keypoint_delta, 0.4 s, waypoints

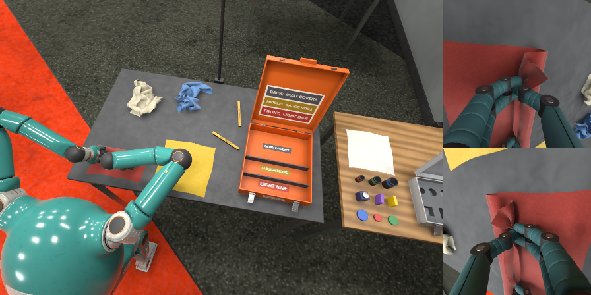R -407 1100 484, 8 91 41, -17 42 -89, 0, tips 0 -5 145, 12 2 147, -12 3 146. L -555 1102 514, 7 91 42, 16 -42 89, 0, tips 0 -2 143, 12 0 144, -12 3 143. Base. Camera 1124, 4 89 46, 100 -5 0

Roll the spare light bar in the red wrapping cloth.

R500500500504490521496510480t500484501i500518500m500518500 L500500500503492518497508482t500522503i500481502m500478503 B500500500
